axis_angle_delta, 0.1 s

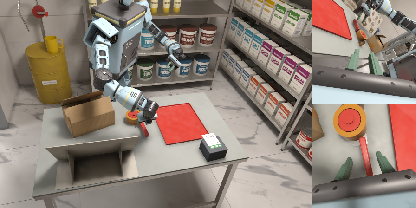R 404 -442 93, -33 35 -88, 71 70 1, 62. L 352 85 181, -6 -98 -21, -78 -9 62, 25. Base. Camera 864 -1483 1124, -28 74 -61, 92 40 6

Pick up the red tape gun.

right position: -1.3 1.5 -1.4; rotation: 0.70 0.71 0.00 9.7; gripper: 5.9
left position: 0.0 0.0 0.0
base: 0.0 0.0 0.0
